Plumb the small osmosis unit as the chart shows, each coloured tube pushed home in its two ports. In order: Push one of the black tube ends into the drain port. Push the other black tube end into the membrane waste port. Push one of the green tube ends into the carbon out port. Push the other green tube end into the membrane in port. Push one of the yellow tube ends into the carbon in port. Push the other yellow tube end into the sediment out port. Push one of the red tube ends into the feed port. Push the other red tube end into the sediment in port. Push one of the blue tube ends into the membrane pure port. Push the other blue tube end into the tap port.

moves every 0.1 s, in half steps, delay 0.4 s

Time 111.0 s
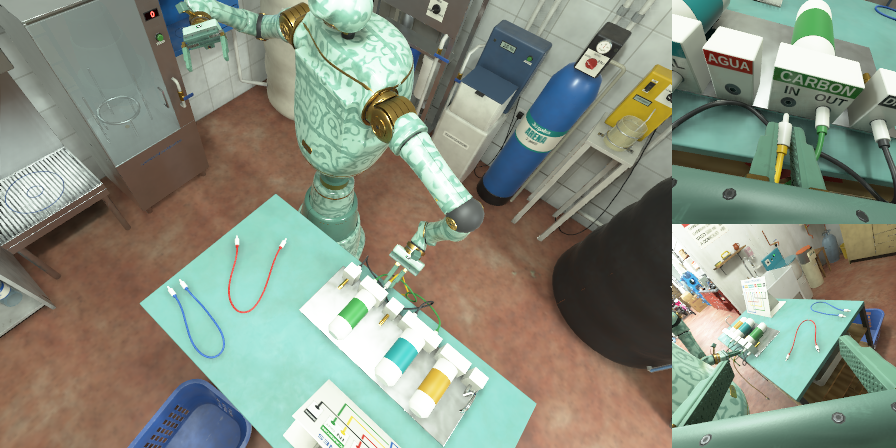C558 R417686503524530408406529485110e447710595 L569787369446558439425500566014e598687378

hold
hold
hold
hold
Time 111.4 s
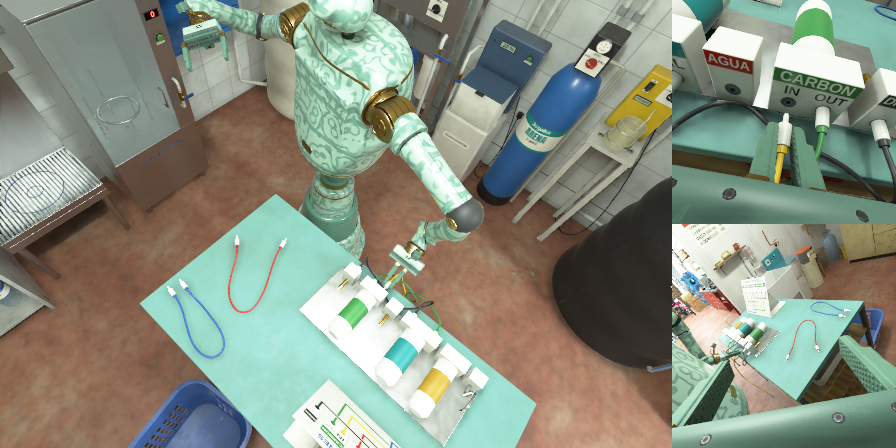C558 R417686503524530408406529485110e447710595 L569787369446558439425500566014e598687378

hold
hold
hold
hold
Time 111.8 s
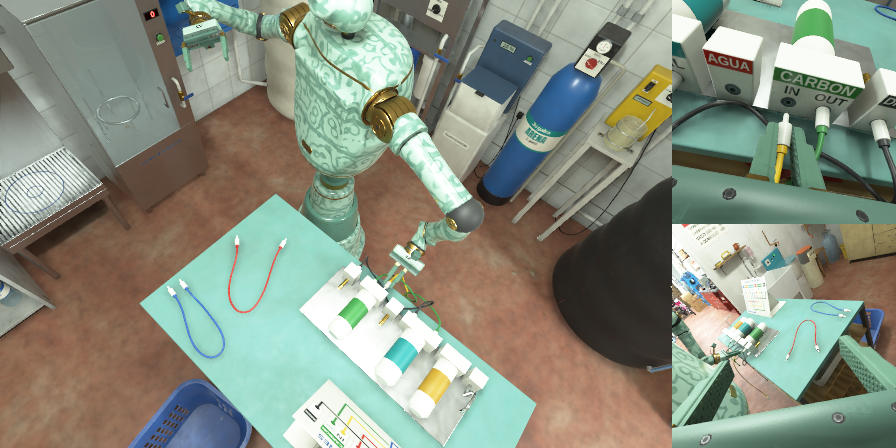C558 R417686503524530408406529485110e447710595 L569787369446558439425500566014e598687378

hold
hold
hold
hold
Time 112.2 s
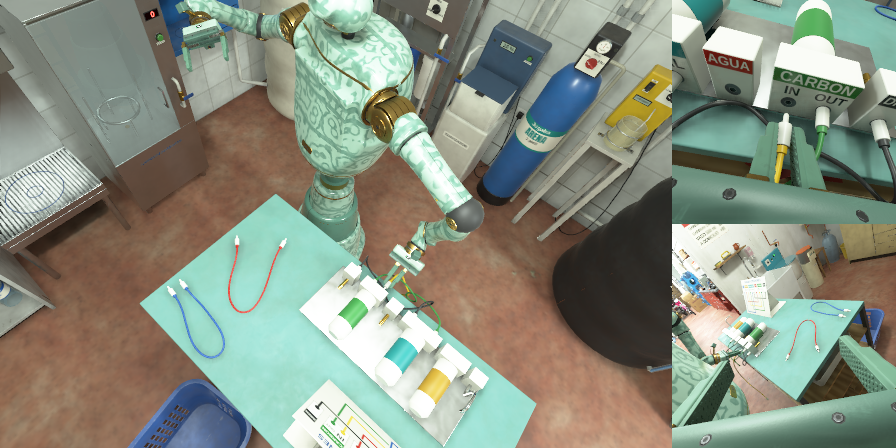C558 R417686503524530408406529485110e447710595 L569787369446558439425500566014e598687378

hold
hold
hold
hold
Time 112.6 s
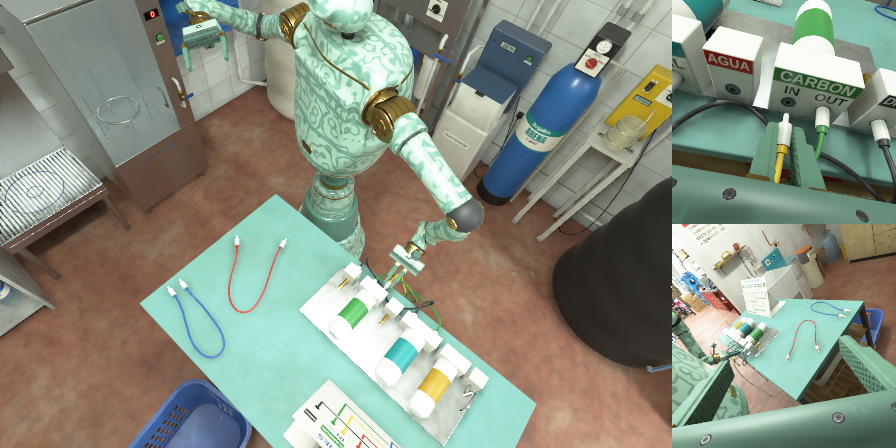C558 R417686503524530408406529485110e447710595 L569787369446558439425500566014e598687378

hold
hold
hold
hold
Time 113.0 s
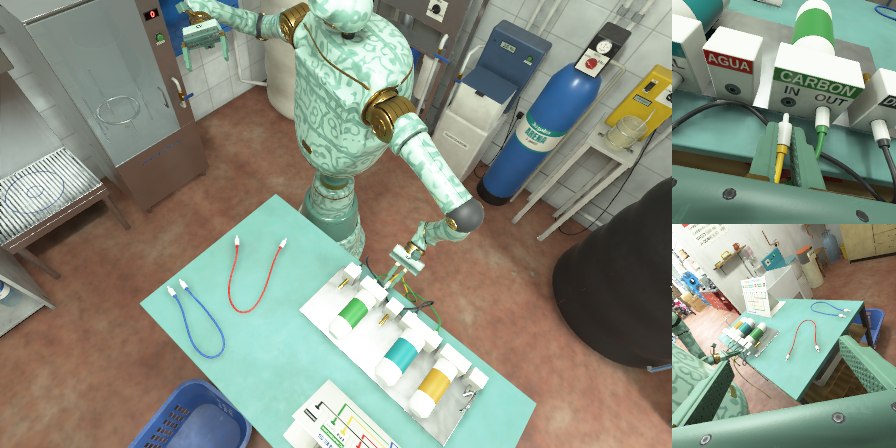C558 R417686503524530408406529485110e447710595 L569787369446558439425500566014e598687378

hold
hold
hold
hold
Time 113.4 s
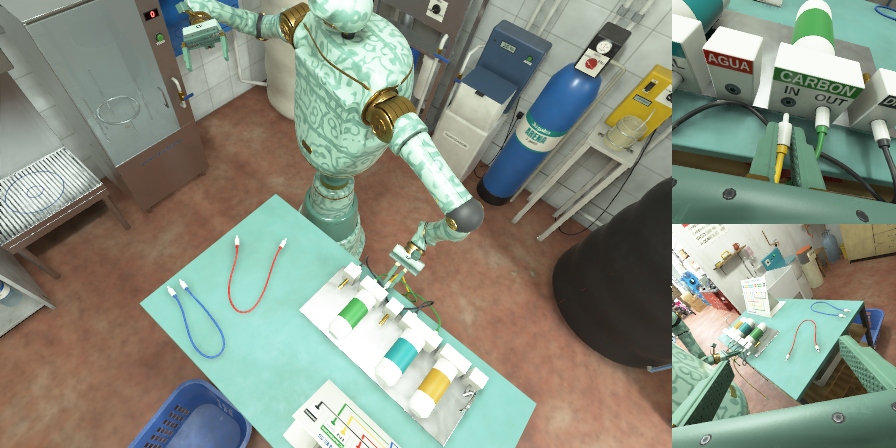C558 R417686503524530408406529485110e447710595 L569787369446558439425500566014e598687378

hold
hold
hold
hold
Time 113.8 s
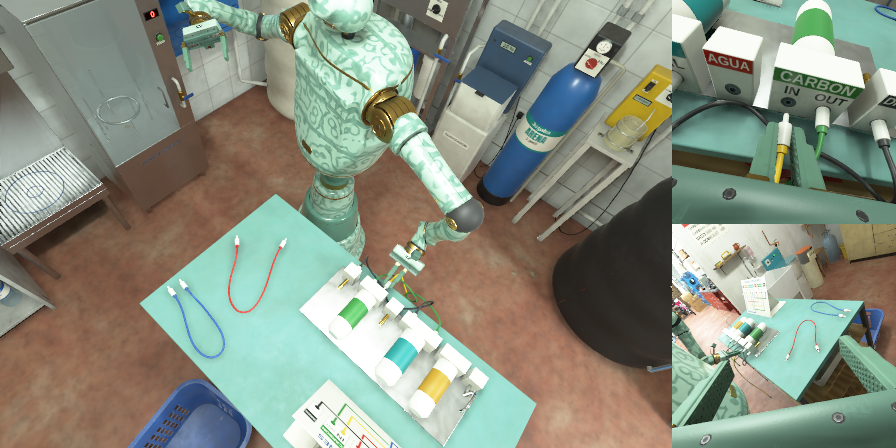C558 R417686503524530408406529485110e447710595 L569787369446558439425500566014e598687378

hold
hold
hold
hold
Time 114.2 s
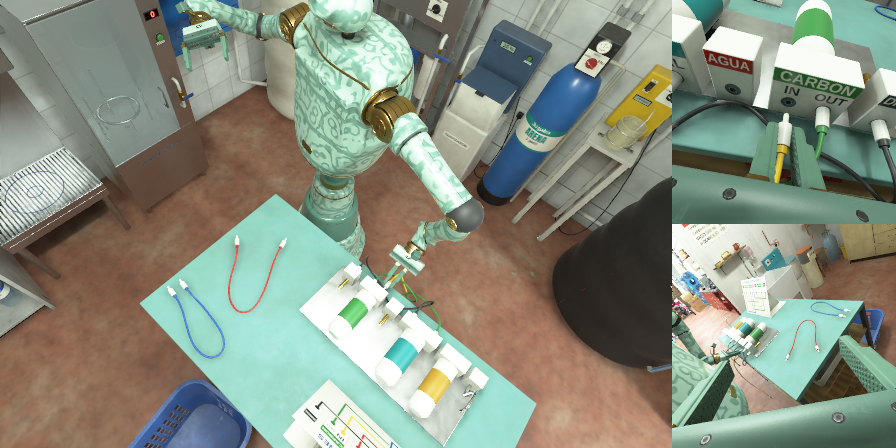C558 R417686503524530408406529485110e447710595 L569787369446558439425500566014e598687378

hold
hold
hold
hold
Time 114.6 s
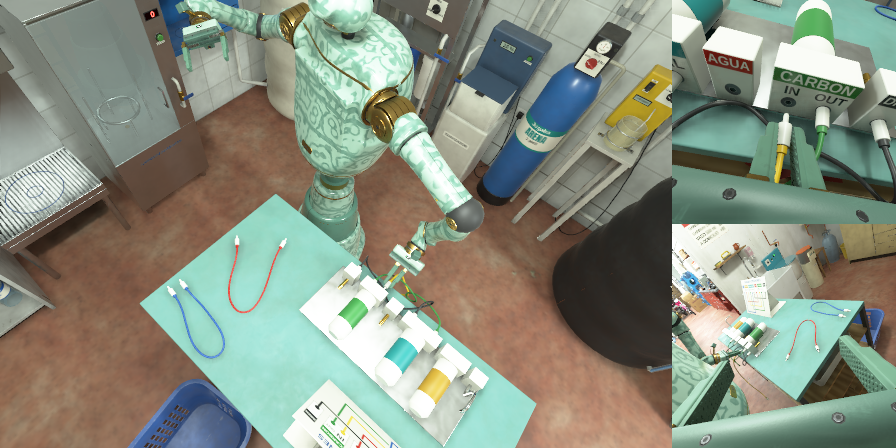C558 R417686503524530408406529485110e447710595 L569787369446558439425500566014e598687378

hold
hold
hold
hold
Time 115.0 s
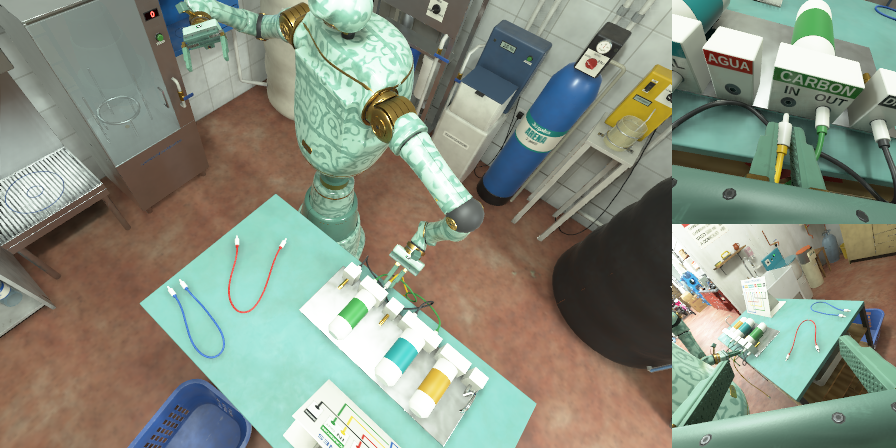C558 R417686503524530408406529485110e447710595 L569787369446558439425500566014e598687378

hold
hold
hold
hold
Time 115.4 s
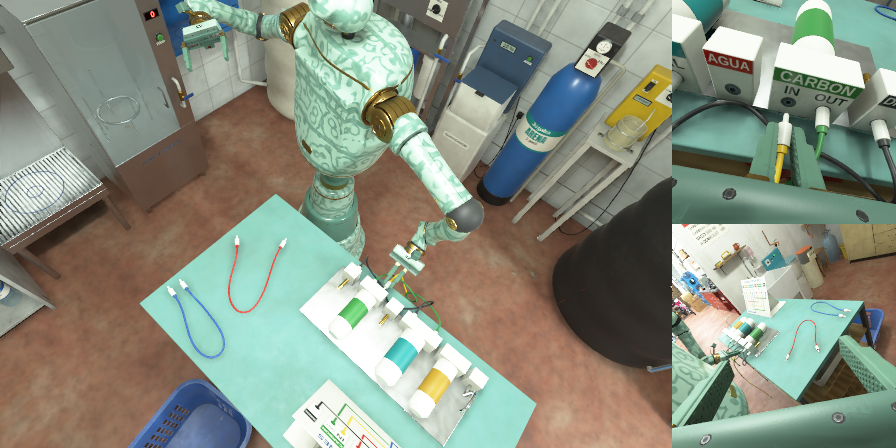C558 R417686503524530408406529485110e447710595 L569787369446558439425500566014e598687378

hold
hold
hold
hold
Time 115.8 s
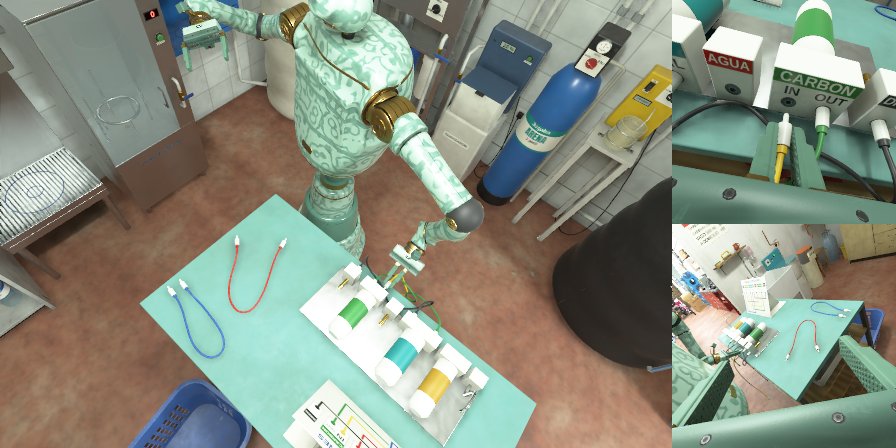C558 R417686503524530408406529485110e447710595 L569787369446558439425500566014e598687378

hold
hold
hold
hold
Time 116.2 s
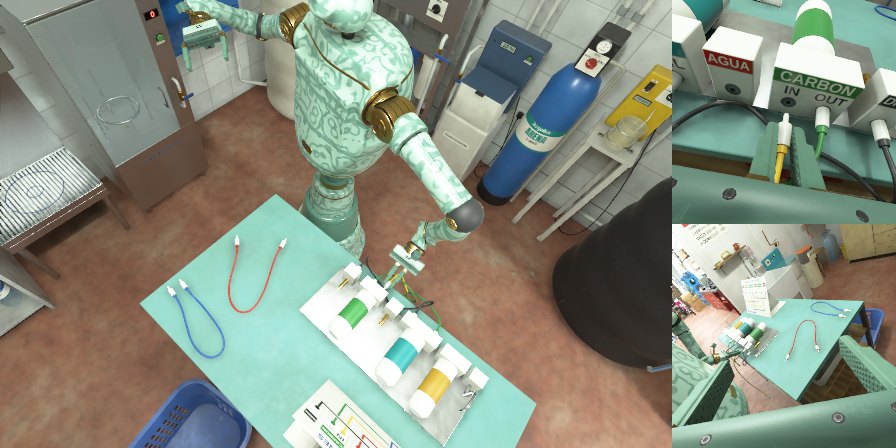C558 R417686503524530408406529485110e447710595 L569787369446558439425500566014e598687378

L505492503
L509482504501502498500
L520464499505508497500
L533448492507512496500
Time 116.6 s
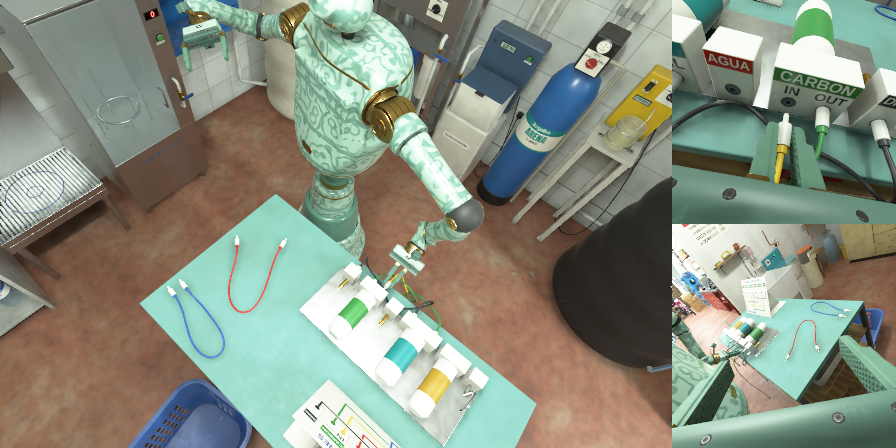C558 R417686503524530408406529485110e447710595 L569787369446558439425500566014e598687378

L545434481511516493500
L550422469512522491500
L550418461514526488500
L549418457514526488500
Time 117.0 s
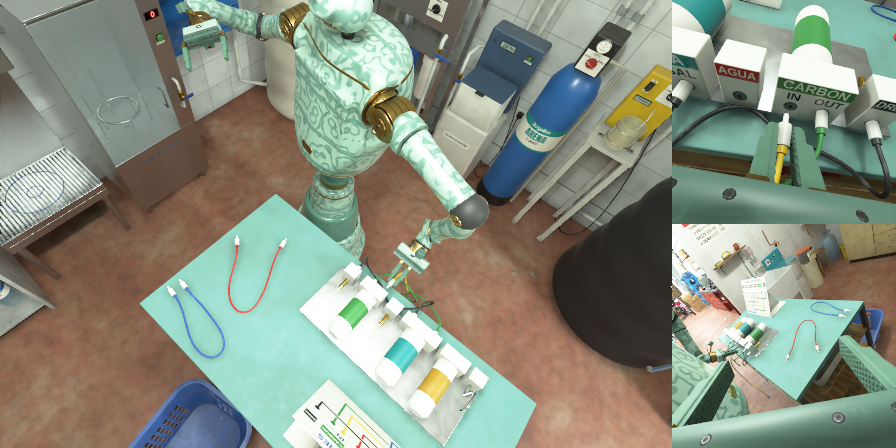C558 R417686503524530408406529485110e447710595 L572782369445560442427500569014e598682377

L547416456511526487500
L543416455511526487500
L538416452510526489500
L535414450508528490500
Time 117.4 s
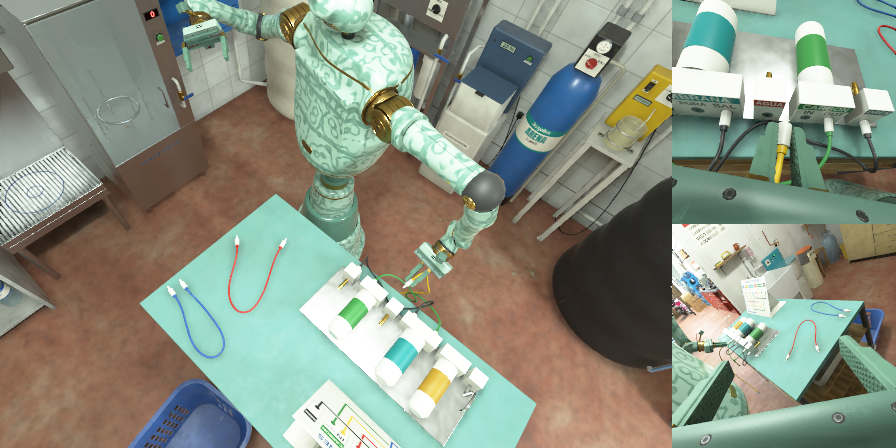C558 R417686503524530408406529485110e447710595 L583765362442569457439498580014e597660376

L532412451505526488500
L526410453506526490500
L517406453504526493500
L511404452501524496500
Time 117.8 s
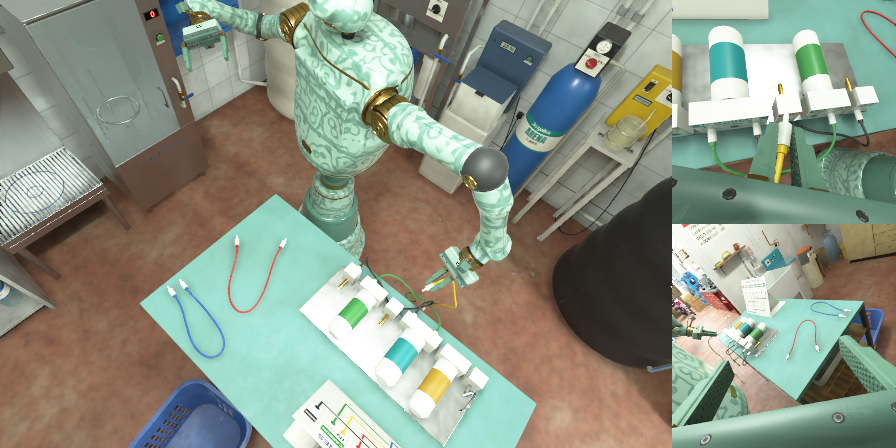C558 R417686503524530408406529485110e447710595 L592746352442577475456496590014e591642377

L501404454500522498500
L492402457498522500500
L482400461497522503500
L473402463496520507500
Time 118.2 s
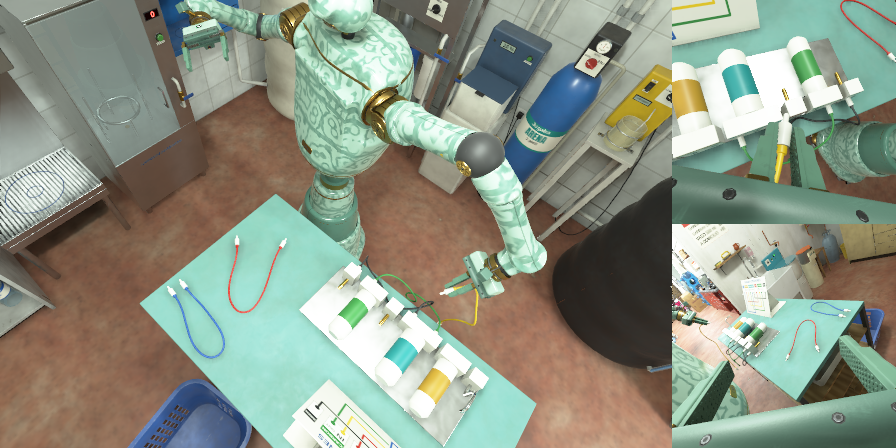C558 R417686503524530408406529485110e447710595 L597726341444582489474495597014e584633378

L461404466496518509500
L449406469497518513500
L440408473495518515500
L433412479496516517500
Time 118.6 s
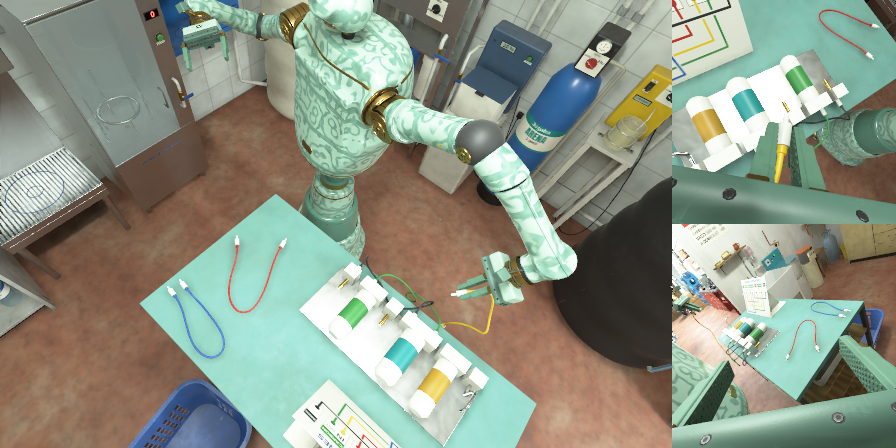C558 R417686503524530408406529485110e447710595 L595704332443582497491497599014e582628380

L424418483497516521500
L417422487499516523500
L410428493499514523500
L404434494500512525500
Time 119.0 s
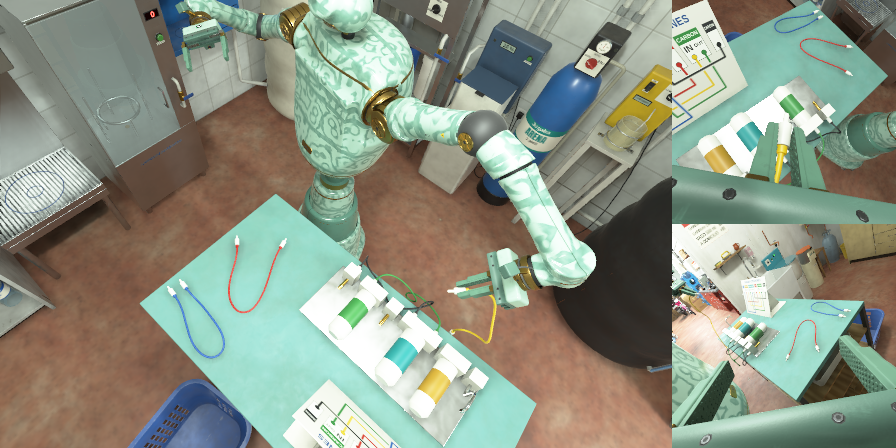C558 R417686503524530408406529485110e447710595 L583684325436576503504499600014e583624383

L401440499502514524500
L398446502502514524500
L396452504502512526500
L395456507504510526500
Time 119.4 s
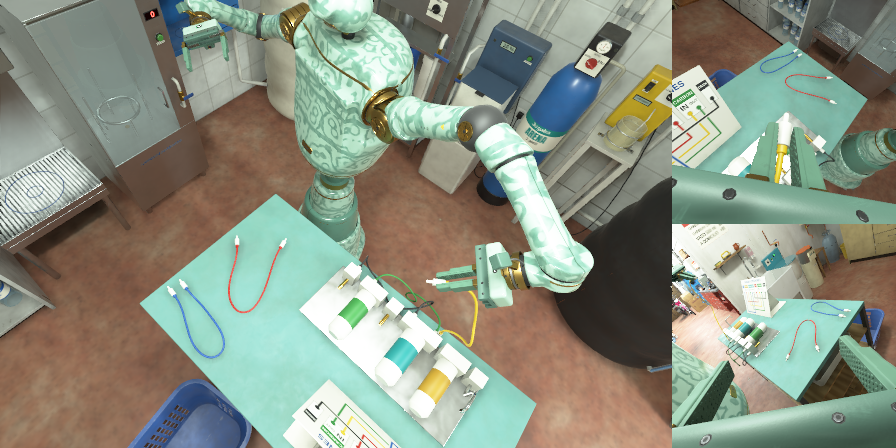C558 R417686503524530408406529485110e447710595 L564668323425566510515501599014e582622385

L393460507506510525500
L391466508506510525500e466498486
L389472508506510525500e461500485
L389476508506510525500e461504485
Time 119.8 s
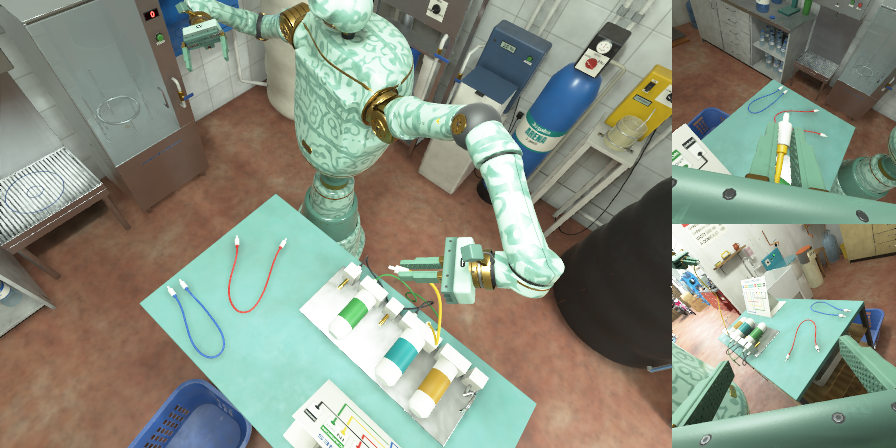C558 R417686503524530408406529485110e447710595 L542656323416551519524503597014e578621384

L389482508508508525500e459508483
L391488508508506525500
L390494506508504523500
L389502502509504520500e457526475
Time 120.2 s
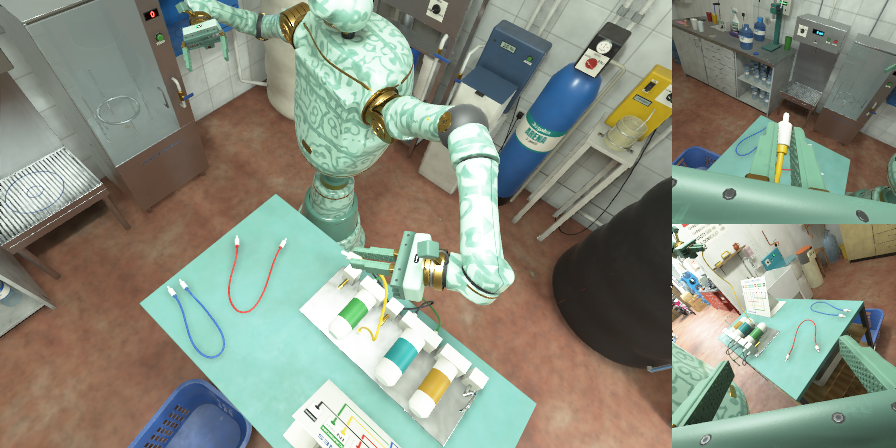C558 R417686503524530408406529485110e447710595 L518649325411535529532504595014e571620382

L392518495509502519500e454536472
L399534489510496516500e454540470
L411554480509490510500e457542473
L426572473507486504500e457544475
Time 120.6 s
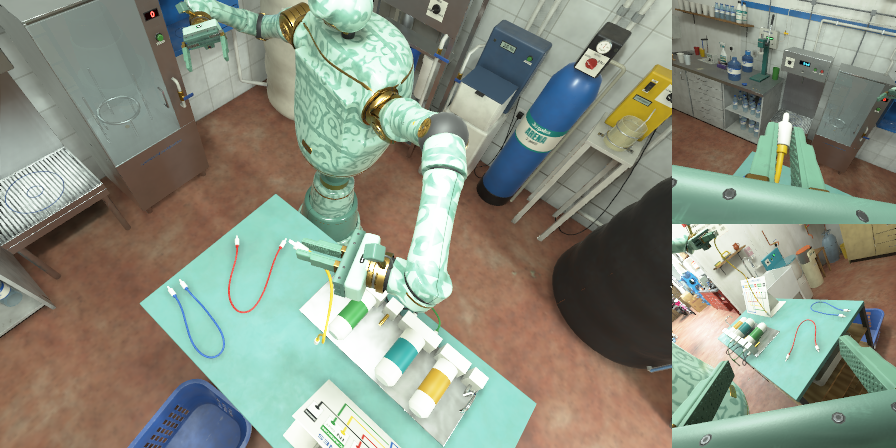C558 R417686503524530408406529485110e447710595 L494647327408518535537505593014e561622378

L449590469506480499500e472540478
L469604466503476495500e484534485
L491612469502472491500e499526488
L502616475504468489500e511516493
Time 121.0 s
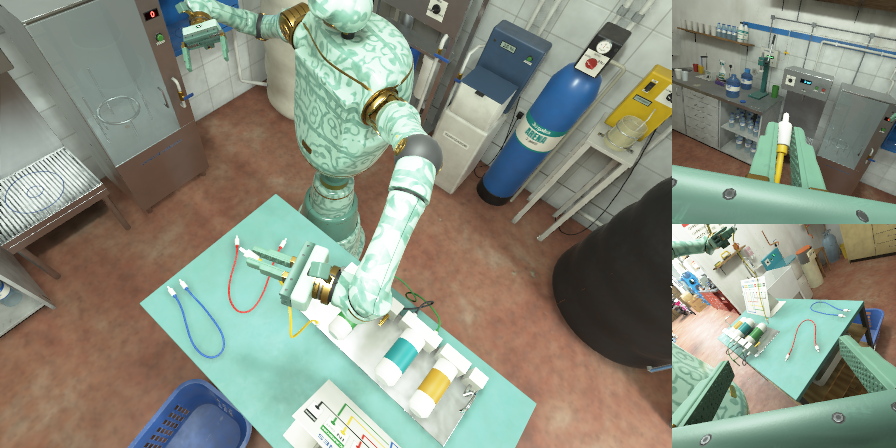C558 R417686503524530408406530485110e447710595 L473655324406507534534502594014e551631371

L515616484503466487500
L523616492501466487500
L531612501501464487500
L537608510501462487500
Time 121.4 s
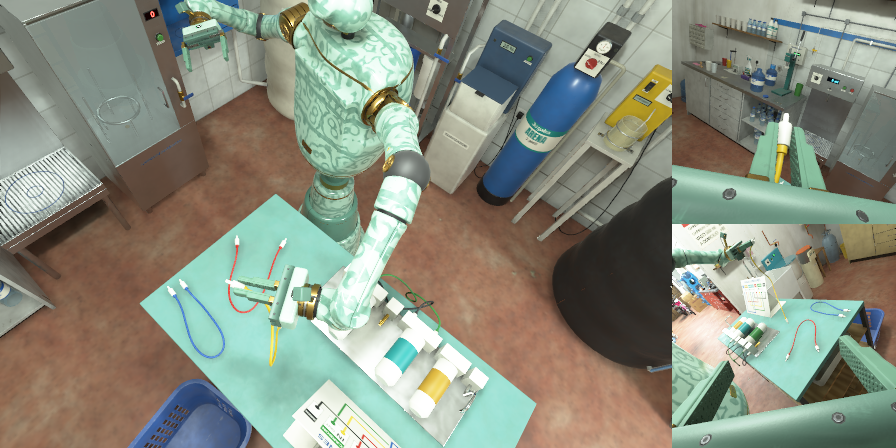C558 R417686503524530408406530485110e447710595 L467677318402510518518499598014e547639368

L546602520503462487500e522502499
L554596526504464489500e524510496
L561588533504468489500e528514495
L567580538503470487500e532514496
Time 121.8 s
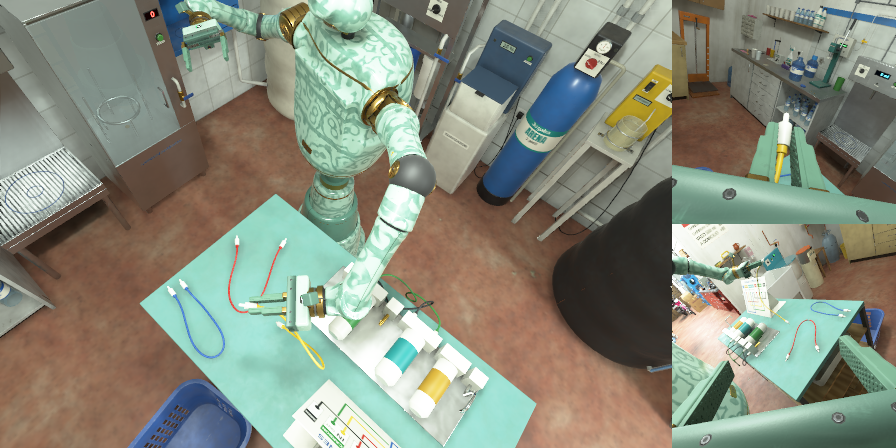C558 R417686503524530408406530485110e447710595 L472701317402518492491497600014e550641367

L574568542503472487500e531510499
L583560546505476488500e533510500
L587552547505480488500e533506502
L589544546507484488500e532504505
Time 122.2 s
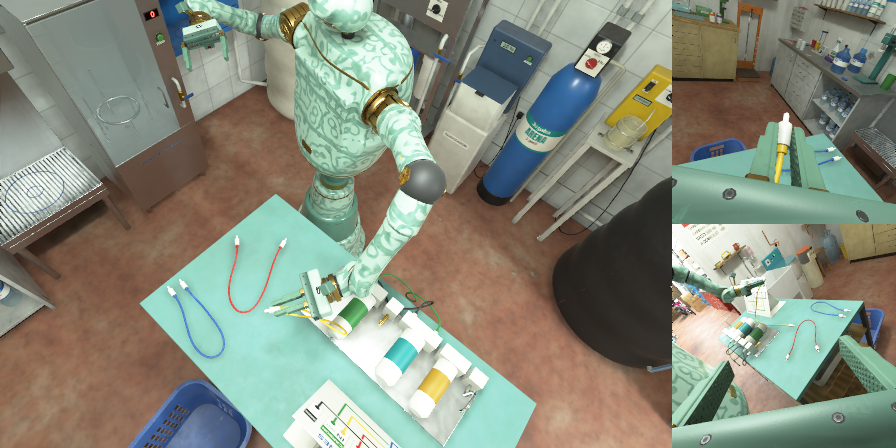C558 R417686503524530408406530485110e447710595 L484722323409526467465496594014e556643366

L592540548507486488500e530502505
L592536550507488488500e530502505
L592534550508488490500e528506504
L594532549506490490500e523510503
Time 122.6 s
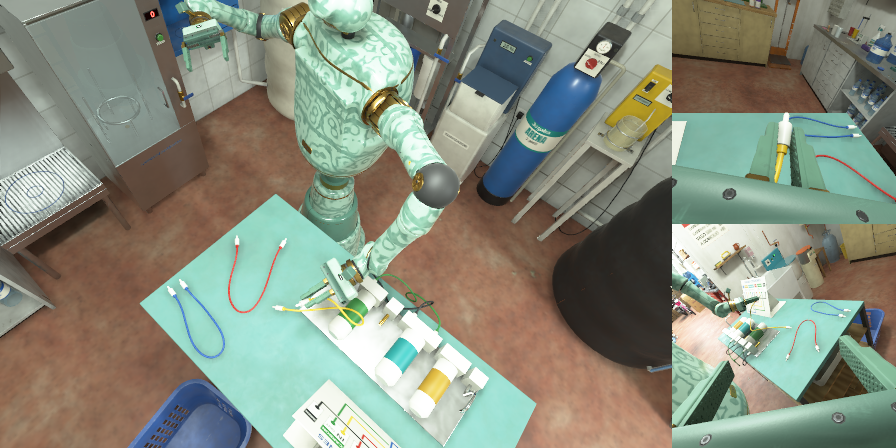C558 R417686503524530408406530485110e447710595 L502735333419536453449497586014e564645366

L594536549506492490500e523518501
L592538548506492490500e527526500
L590542548506492492500e533536500
L590548548504492493500
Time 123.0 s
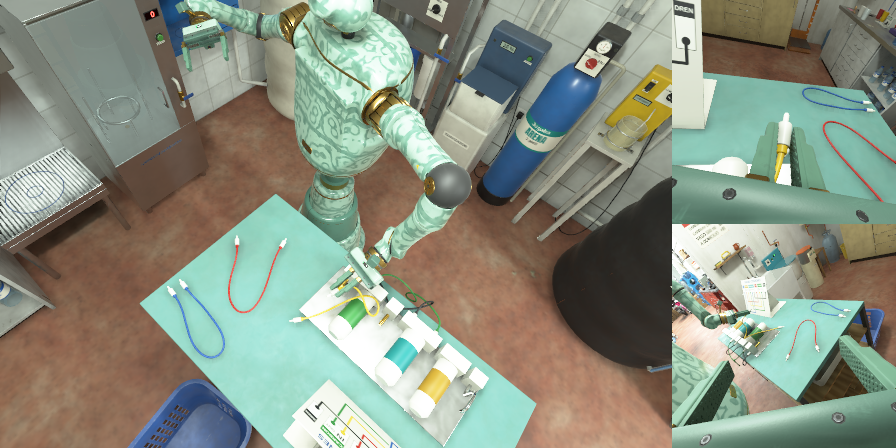C558 R417686503524530408406529485110e447710595 L523743344428545448440497580014e570646367

L585554547503490495500
L581560546503490495500
L576568543503490495500
L569574541501490496500
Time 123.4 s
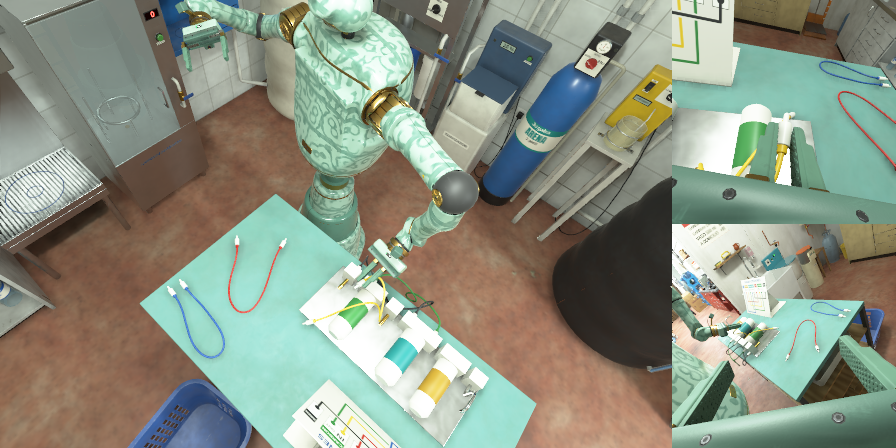C558 R417686503524530408406530485110e447710595 L543752355434552446435497576014e577651367

L559580533501490496500
L549582525501492496500
L530572513500494498500
L513558503500494498500
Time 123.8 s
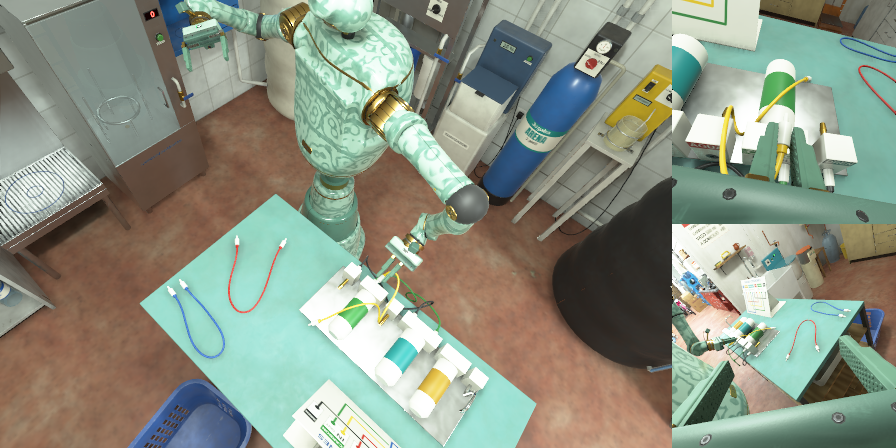C558 R417686503524530408406530485110e447710595 L558764364439555443431498572014e589665370

L503538497
L499520494
L497508497
hold
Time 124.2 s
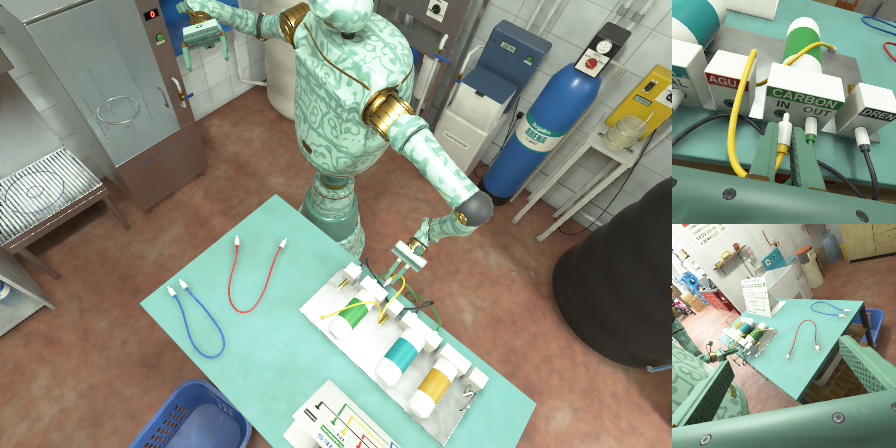C558 R417686503524530408406529485110e447710595 L569782370444555439426500568014e601682379

L500500500
hold
hold
hold
